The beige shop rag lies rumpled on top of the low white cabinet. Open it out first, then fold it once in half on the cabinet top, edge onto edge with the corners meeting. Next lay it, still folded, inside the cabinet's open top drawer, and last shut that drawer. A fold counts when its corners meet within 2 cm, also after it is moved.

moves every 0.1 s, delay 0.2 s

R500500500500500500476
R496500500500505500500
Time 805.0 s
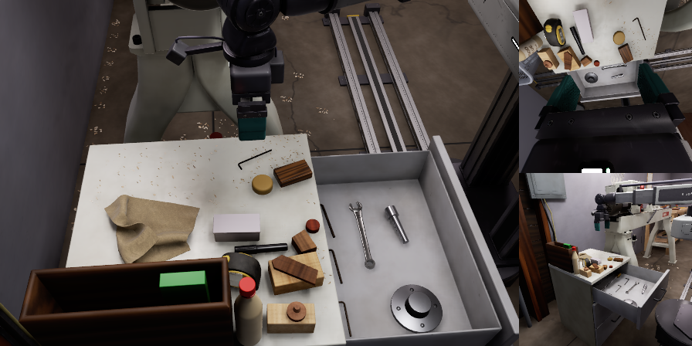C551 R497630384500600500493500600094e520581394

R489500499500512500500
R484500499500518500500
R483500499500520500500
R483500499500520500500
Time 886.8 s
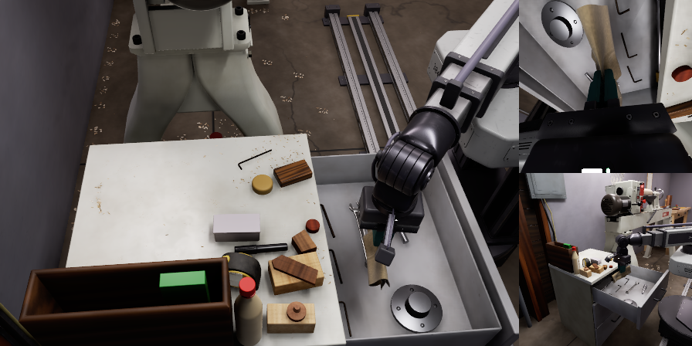C551 R555688363500600500401500510003e570638383

R500530500e500524500
R500532500e500524500
R500531500e500524500
R500530500e500524500
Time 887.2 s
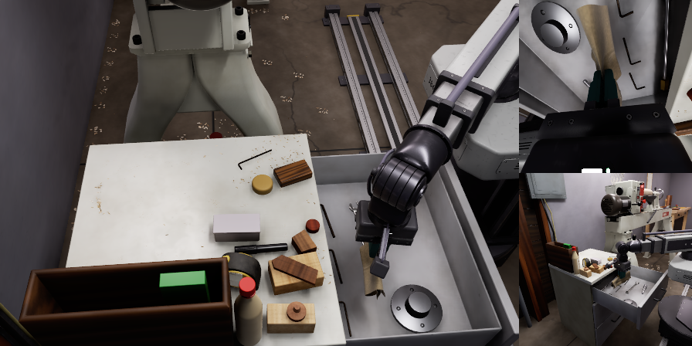C551 R555698363500600500401500510003e570648383

R500531500e500524500
R500531500e500524500
R500531500e500524500
R500531500e500524500
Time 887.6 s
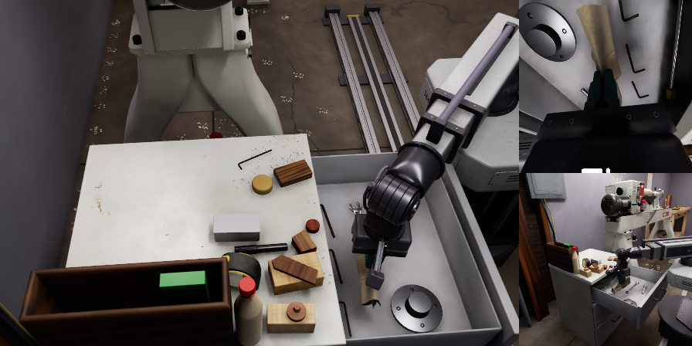C551 R555708363500600500401500510003e570658383

R500531500e500524500
R500530500e500524500
R500527500e500524500
R500522500e500522500
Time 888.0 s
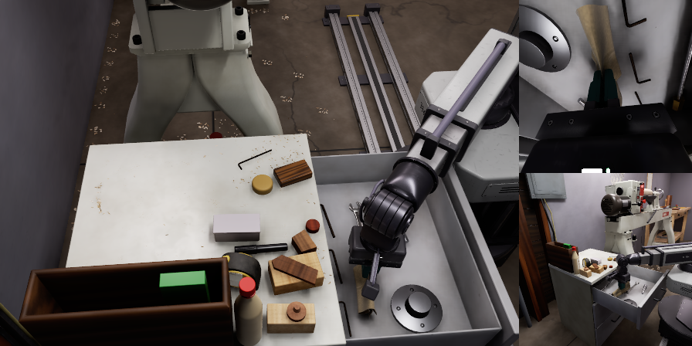C551 R555718363500600500401500510003e570668383

R500514500e500514500
R500506500e500506500
hold
hold
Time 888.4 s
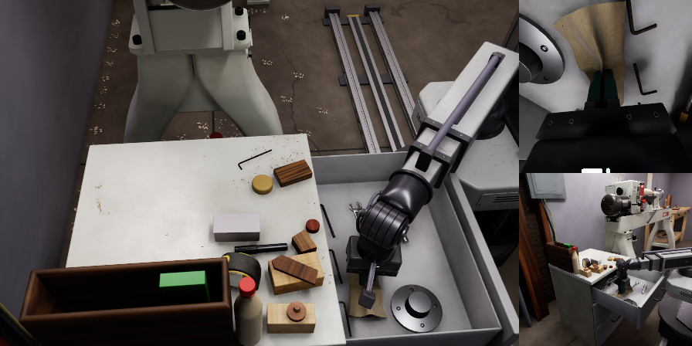C551 R555725363500600500401500510003e570676383

hold
hold
hold
hold
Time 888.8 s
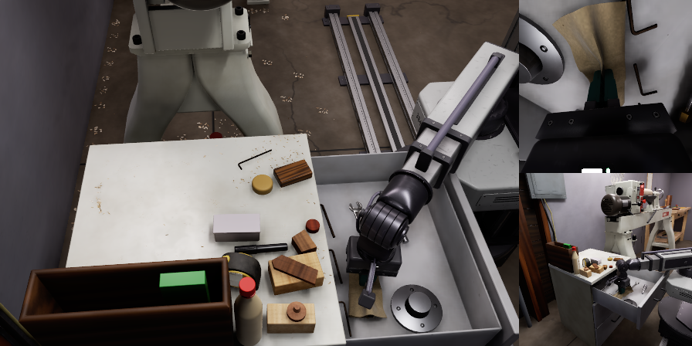C551 R555725363500600500401500510003e570677383

R500496500e500496500
R500489500e500489500
R500483500e500483500
R500484500e500484500
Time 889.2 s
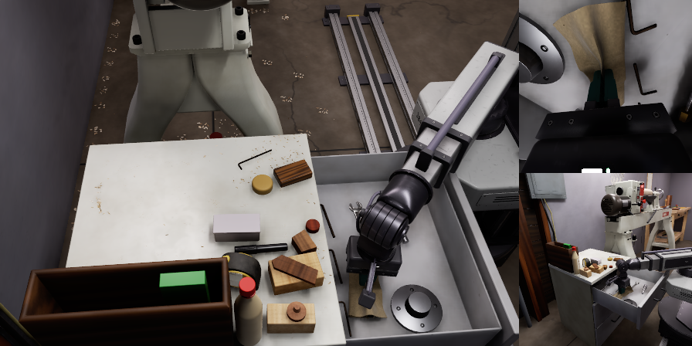C551 R555725363500600500401500510003e570676383

R500491500e500491500
hold
hold
hold
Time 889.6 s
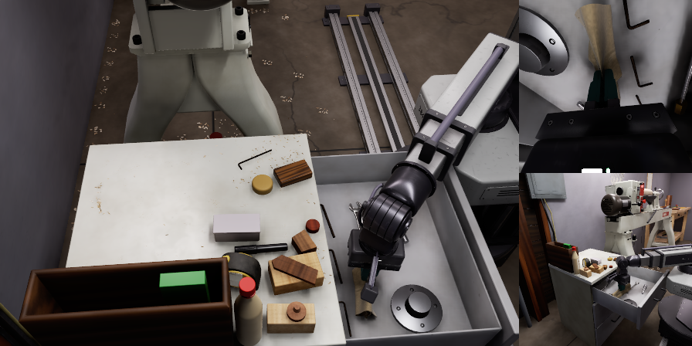C551 R555719363500600500401500510003e570671383

hold
hold
R511500499
R521500498
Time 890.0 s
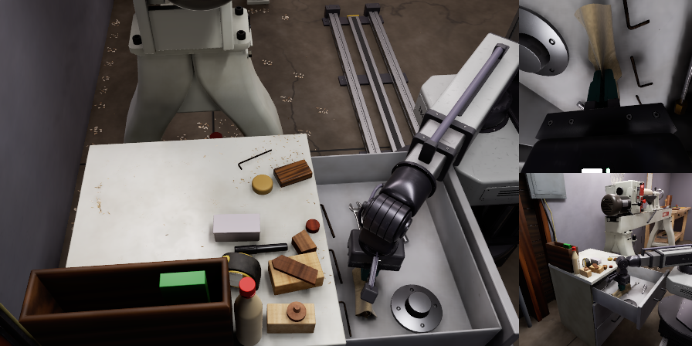C551 R555720363500600500401500510003e570671383

R519500499
hold
R501500500
hold
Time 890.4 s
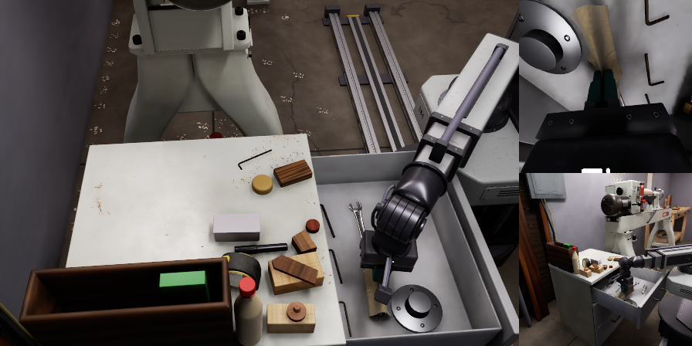C551 R561720363500600500401500510003e575671383

hold
hold
hold
hold
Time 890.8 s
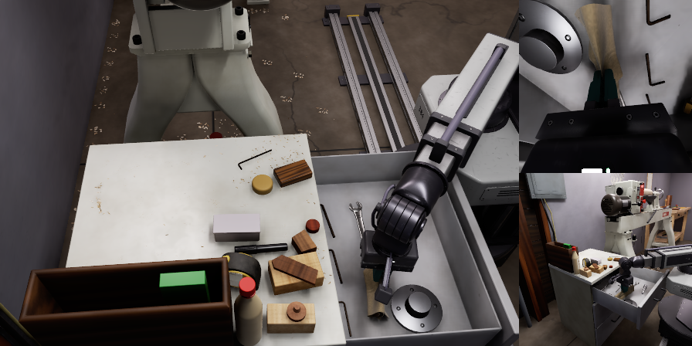C551 R561720363500600500401500510003e575671383

hold
hold
hold
hold
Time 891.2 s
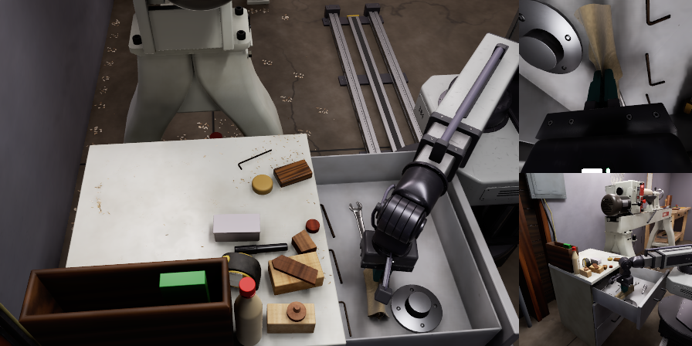C551 R561720363500600500401500510003e575671383

hold
hold
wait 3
R500502500
R500506500e500506499
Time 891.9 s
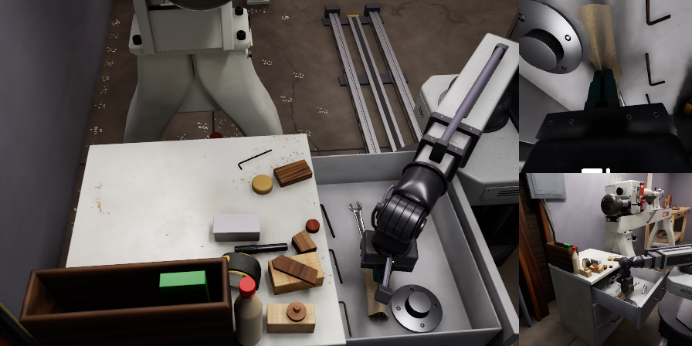C551 R561720363500600500401500510003e575671383

R500507500e500507499
hold
hold
hold
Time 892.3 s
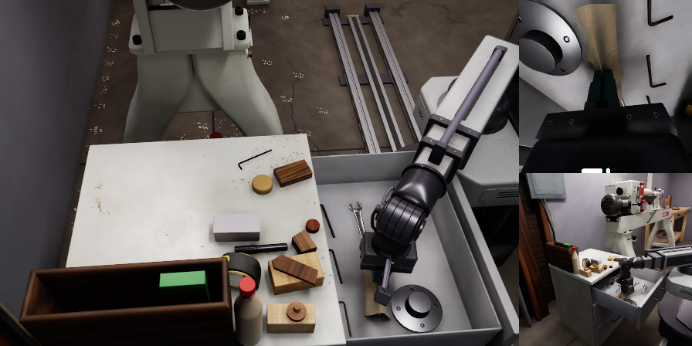C551 R561721363500600500401500510003e575673384

hold
hold
hold
R497500500
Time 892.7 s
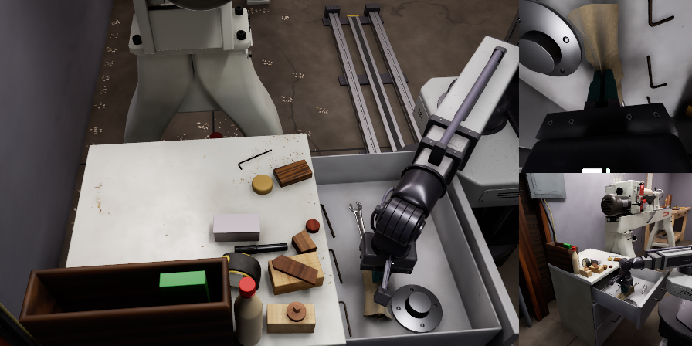C551 R561722363500600500401500510003e575673383

R493500500
R491500501
R491500501
hold
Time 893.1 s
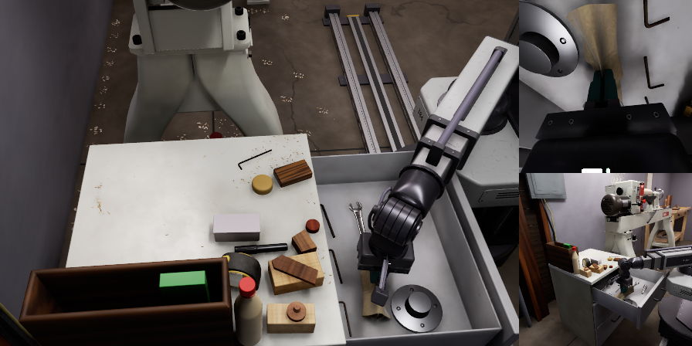C551 R559722363500600500401500510003e574673383

hold
hold
hold
hold
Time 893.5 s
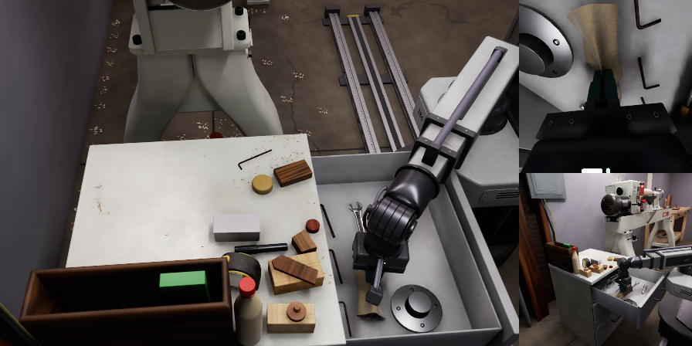C551 R557722363500600500401500510003e572673383

hold
hold
hold
hold
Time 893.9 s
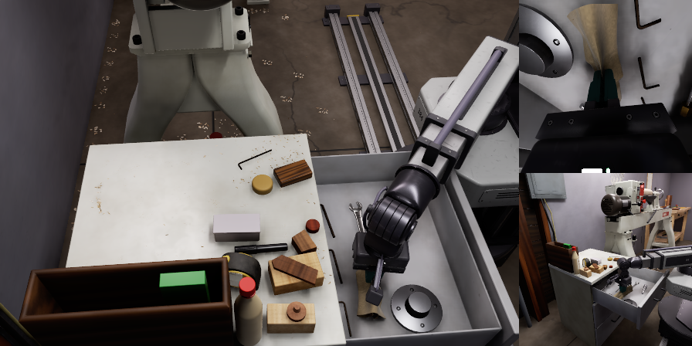C551 R557722363500600500401500510003e572673383

hold
hold
R500501500
R500504500e500504500
R500506500e500506500
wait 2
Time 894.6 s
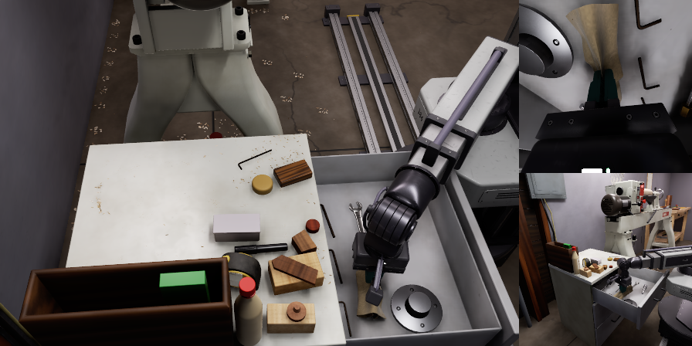C551 R557722363500600500401500510003e572673383

hold
hold
hold
hold
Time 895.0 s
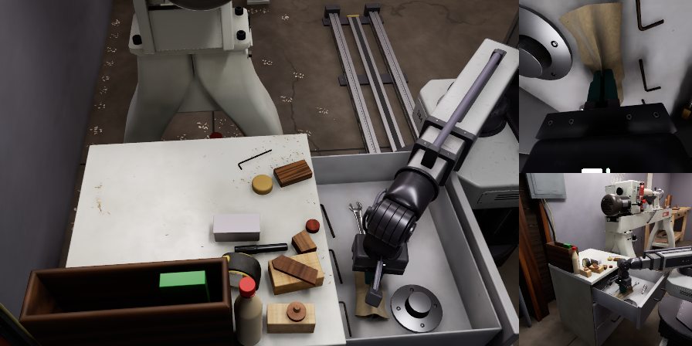C551 R557723363500600500401500510003e572674383

R497500500
R494500501
R492500501
R493500501
R495500500
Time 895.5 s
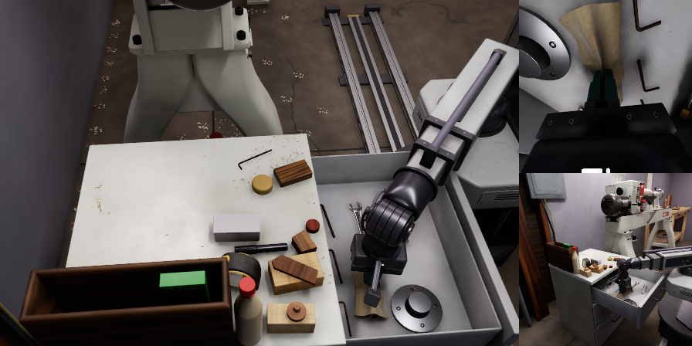C551 R556723363500600500401500510003e571674383

hold
hold
hold
hold
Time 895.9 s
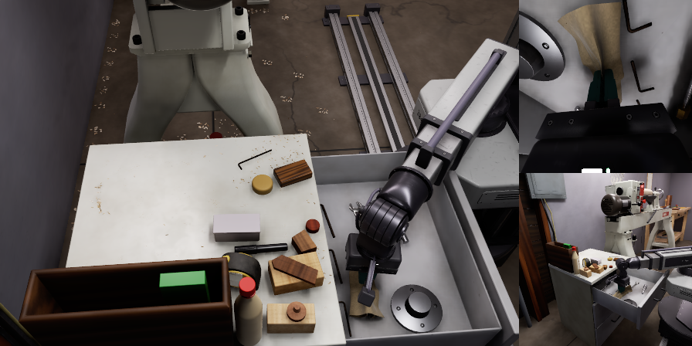C551 R554723363500600500401500510003e569674383

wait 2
R500498500
R500492500e500492500
R500484500e500484500
R500479500e500479500
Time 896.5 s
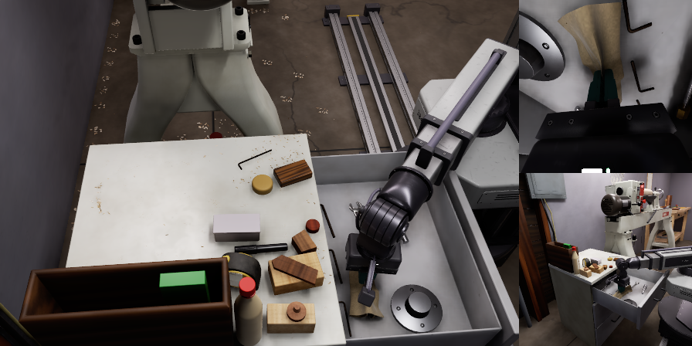C551 R554723363500600500401500510003e569674383

R500481500e500481500
R500489500e500489500
hold
hold
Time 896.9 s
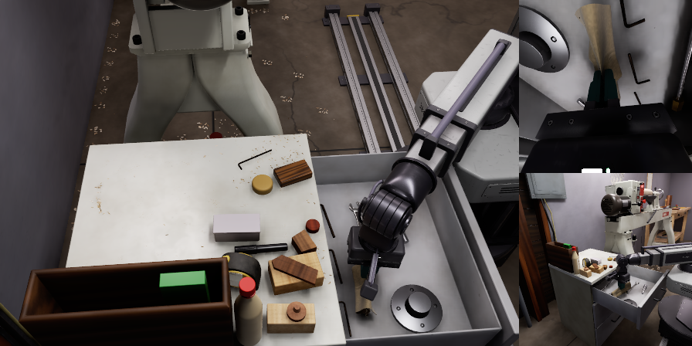C551 R554716363500600500401500510003e569667383

hold
hold
hold
hold
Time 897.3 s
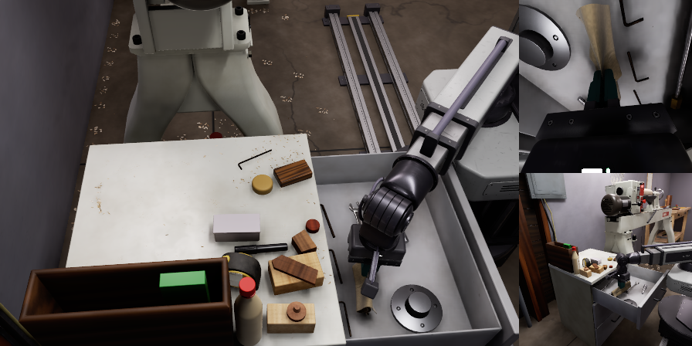C551 R554715363500600500401500510003e569667383

hold
hold
hold
hold
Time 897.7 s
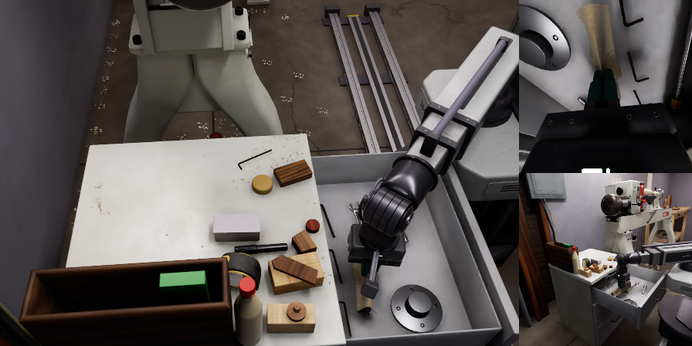C551 R554715363500600500401500510003e569667383

hold
hold
hold
R501500500500500499500
R507500499500500493500
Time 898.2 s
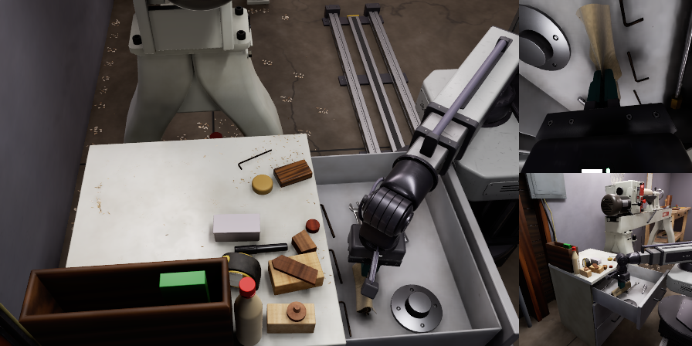C551 R554715363500600500401500510003e569667383

R513499499499500487500
R517497499499500484500
R516496499498500484500
R510496499499500489500
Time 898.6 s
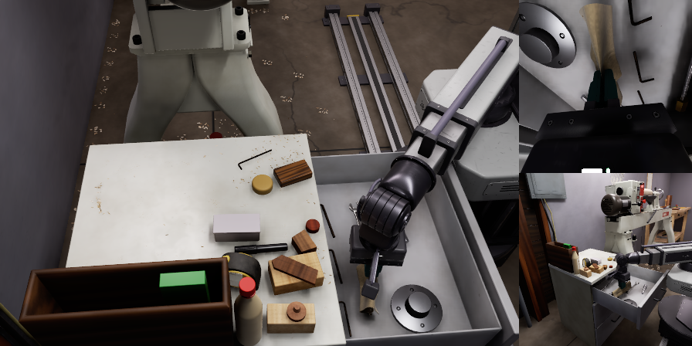C551 R557715363508600499401508510003e568667383

R504498499
hold
hold
hold
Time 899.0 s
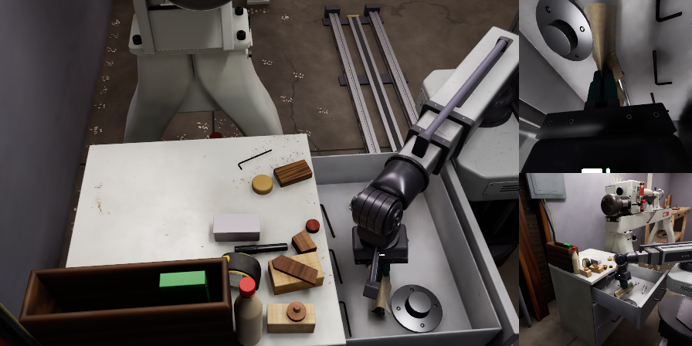C551 R561714363523597498403523510003e565667383

hold
hold
R500500500500500499500
hold
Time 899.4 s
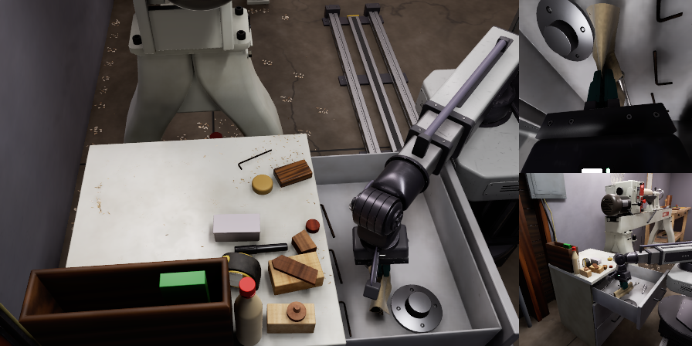C551 R561714363523597498403523510003e566667383

hold
hold
hold
hold
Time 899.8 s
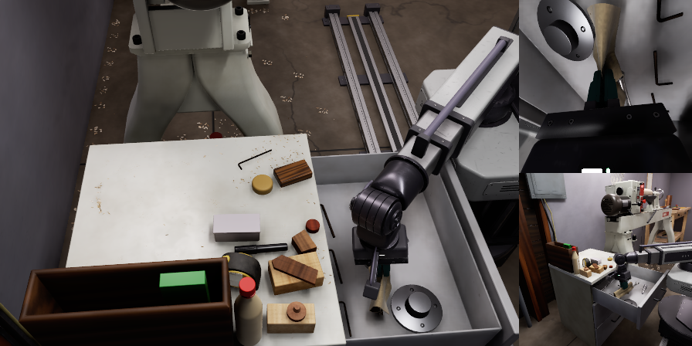C551 R561714363524597498403524510003e565667383

hold
hold
hold
hold
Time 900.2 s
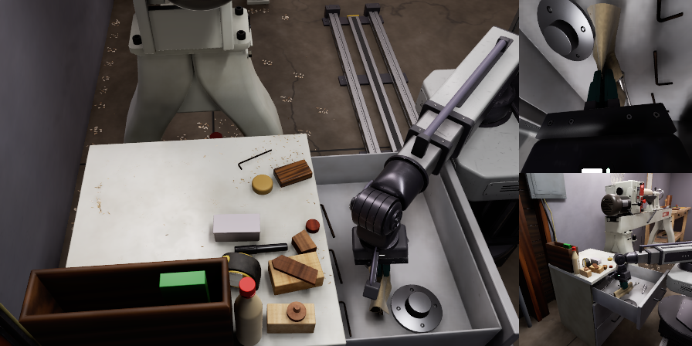C551 R561714363524597498403524510003e565667383

hold
hold
hold
hold
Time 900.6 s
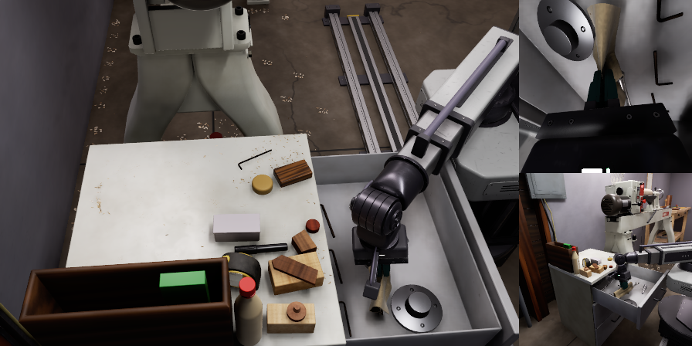C551 R561714363524597498403524510003e565667383

hold
R501497500499500495500
R501494500499500489500
R501492500498500485500
R501492500498500485500
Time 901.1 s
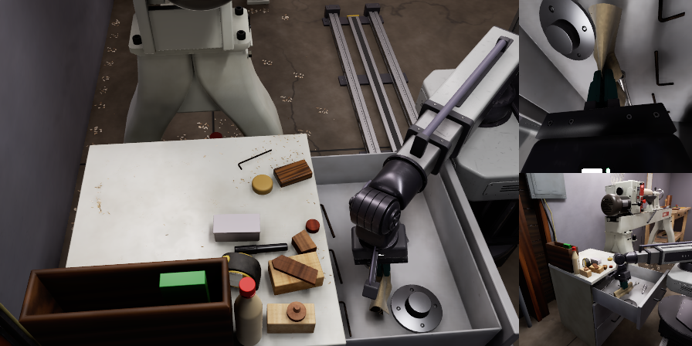C551 R561713363528596497404528510003e565666383

R501494500499500490500
hold
hold
hold
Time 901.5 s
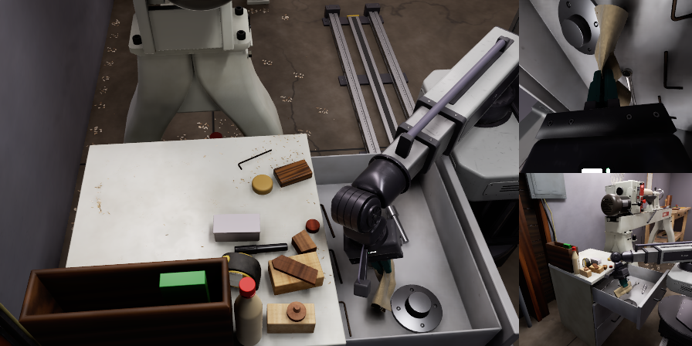C551 R562711363543590496410543509003e558667383

hold
hold
hold
R500503500e500503500
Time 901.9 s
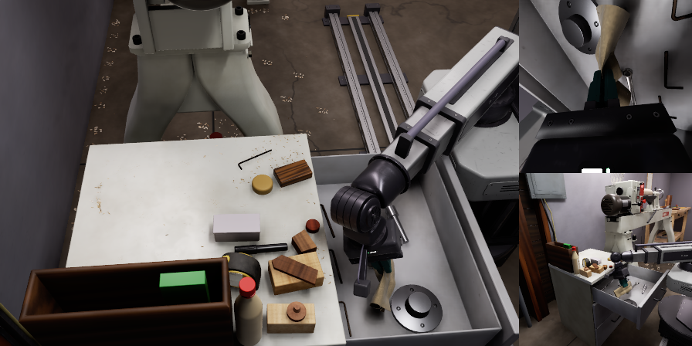C551 R562711363543590496410543509003e558667383

R500510500e500510500
R500518500e500518500
R500521500e500520500
R500517500e500517500
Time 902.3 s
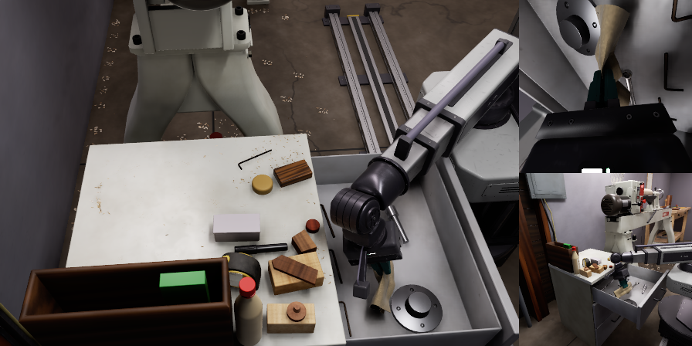C551 R562713363543590496410543509003e558668383

hold
hold
hold
hold
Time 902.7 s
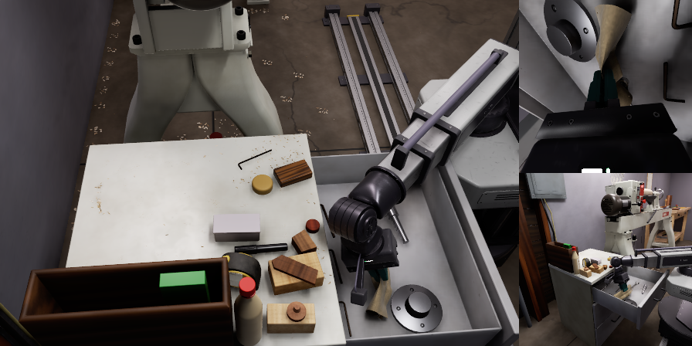C551 R562718363543590496410543509003e558674383

hold
hold
hold
hold
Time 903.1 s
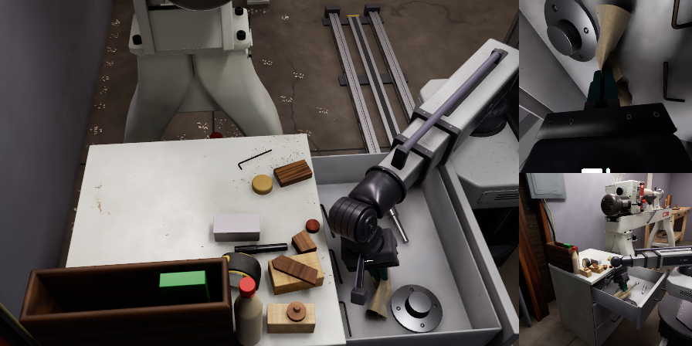C551 R562718363543590496410543509003e558674383

hold
hold
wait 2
R496503500500500504500
R492506501501500508500
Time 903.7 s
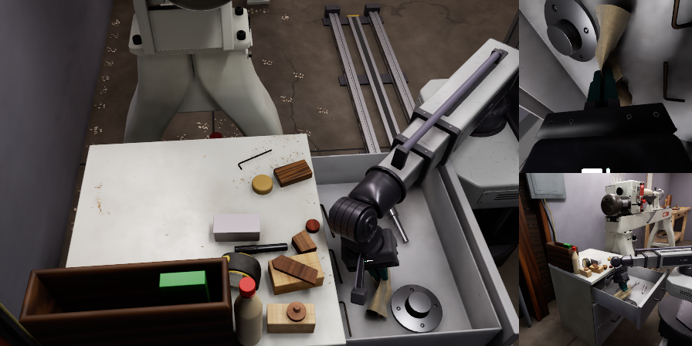C551 R562718363543590496410543509003e558674383

R490507501501500512500
R489507501501500513500
R490506501501500513500
R491505501502500513500
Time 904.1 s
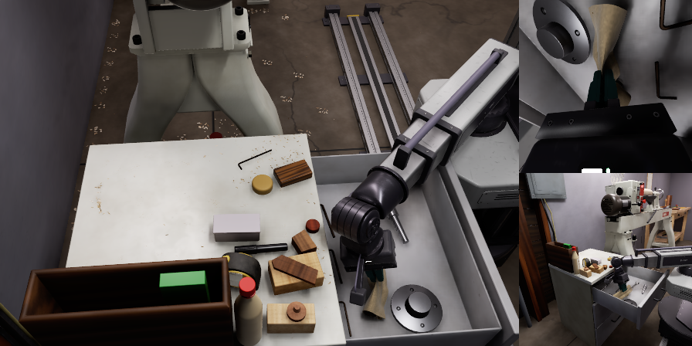C551 R559720363534594496407535509003e559674383

R493505501502500514500
R494504500501500514500
R496503500501500514500
R498501500501500513500
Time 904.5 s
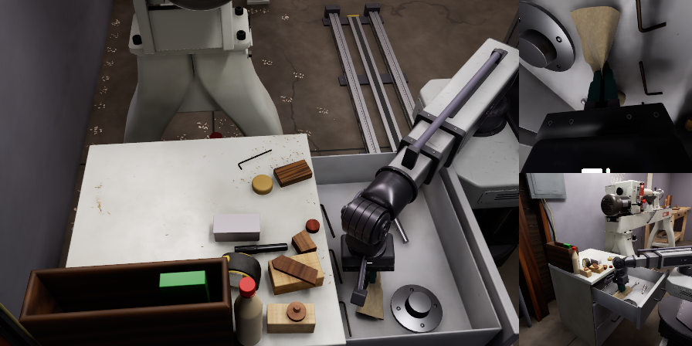C551 R555722363517599499402517510003e563674383

R499500501501500509500
hold
hold
hold
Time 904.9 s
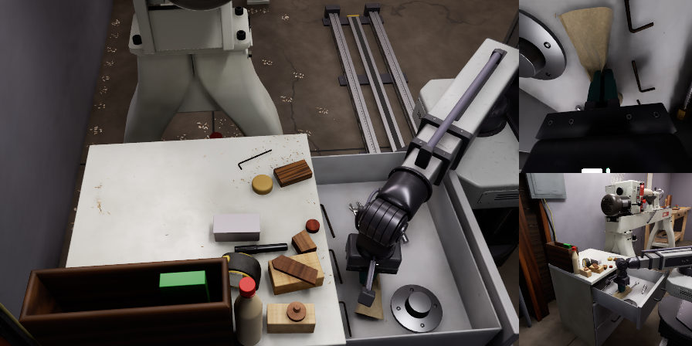C551 R554723363501600500400501510003e569674383

hold
hold
hold
R500498500
R500494500e500494500
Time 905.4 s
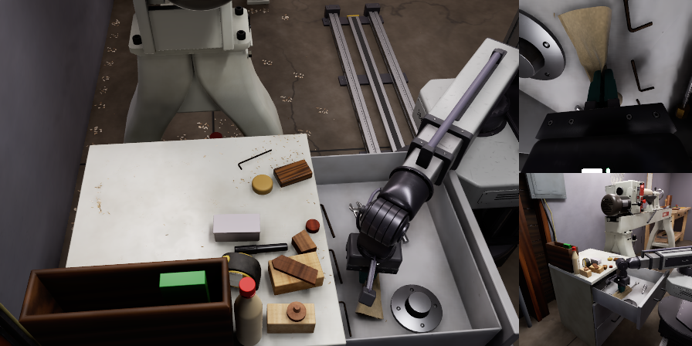C551 R554723363500600500400500510003e569674383

R500491500e500491500
R500493500e500493500
hold
hold
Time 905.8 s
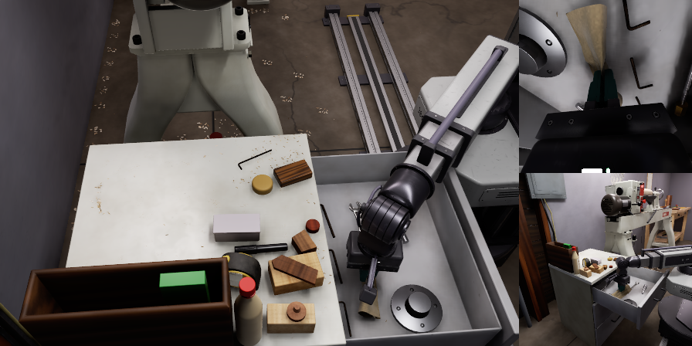C551 R554721364500600500400500510003e569672383

hold
hold
hold
hold
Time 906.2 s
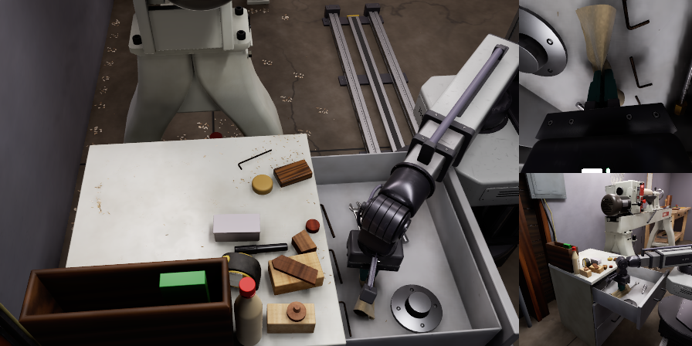C551 R554720364500600500400500510003e569672383

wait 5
R500498500
R500493500e500493500
R500486500e500486500
R500482500e500482500
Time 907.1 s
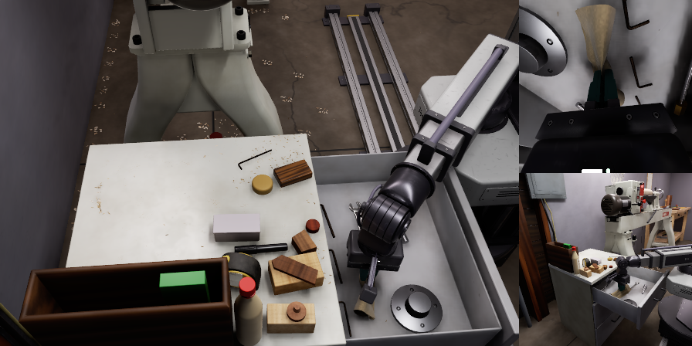C551 R554720363500600500400500510003e569671383

R500484500e500484500
hold
hold
hold
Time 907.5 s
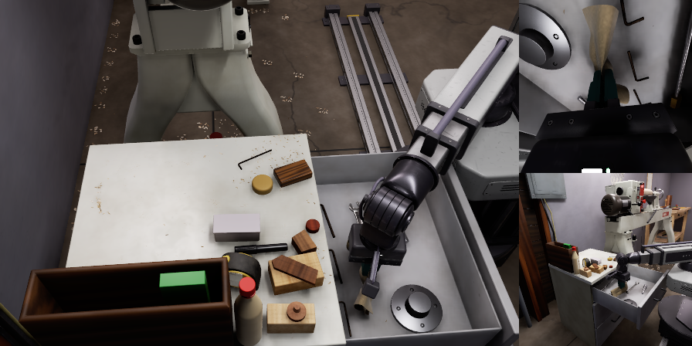C551 R554714364500600500400500510003e569665383

hold
hold
hold
hold
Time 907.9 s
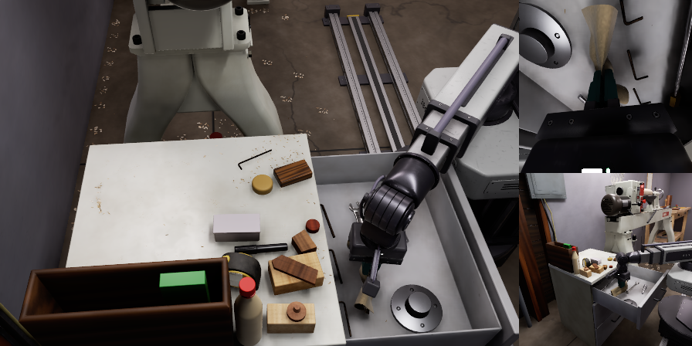C551 R554714363500600500400500510003e569665383

hold
hold
hold
hold
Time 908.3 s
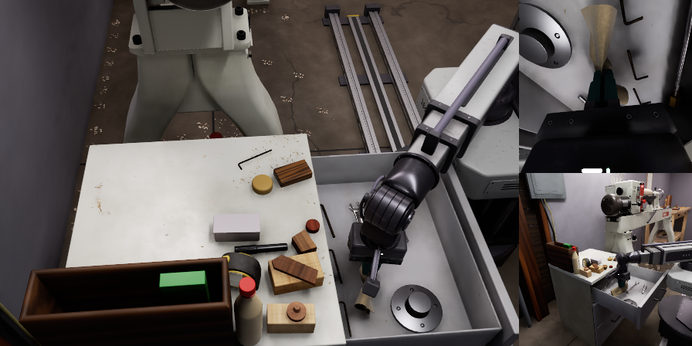C551 R554714364500600500400500510003e569665383

hold
hold
hold
hold
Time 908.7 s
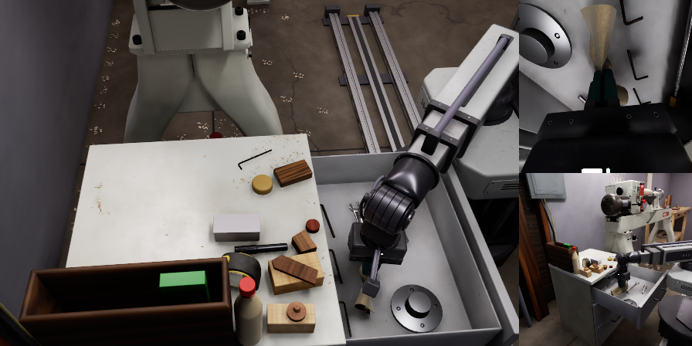C551 R554714363500600500400500510003e569665383

hold
hold
hold
hold
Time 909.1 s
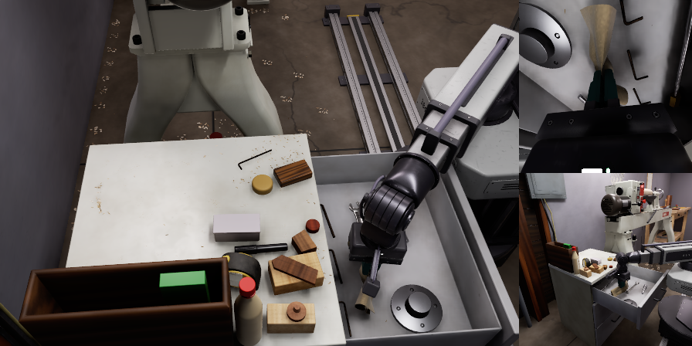C551 R554714364500600500400500510003e569665383

hold
hold
hold
hold
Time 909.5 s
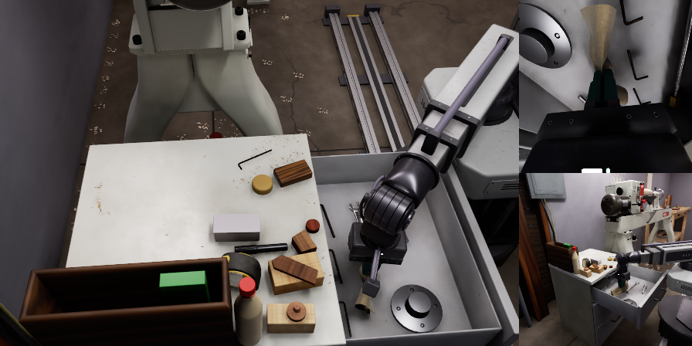C551 R554714364500600500400500510003e569665383

hold
R503499499500500506500
R506499499501500512500
R508497499501500516500
R507496499501500516500
R507495499501500516500
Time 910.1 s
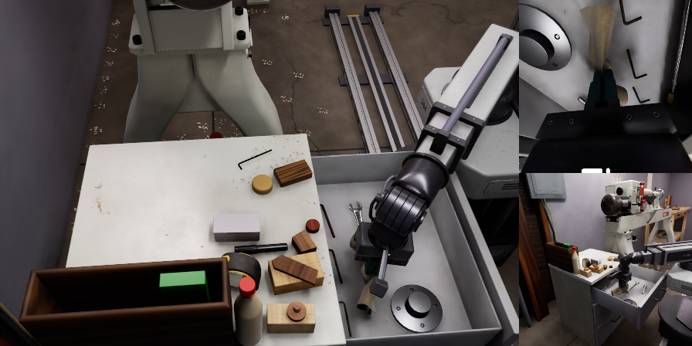C551 R556713363490599501401490510003e573665383

R507494499501500514500
R505496500501500509500
hold
R500500500500500501500
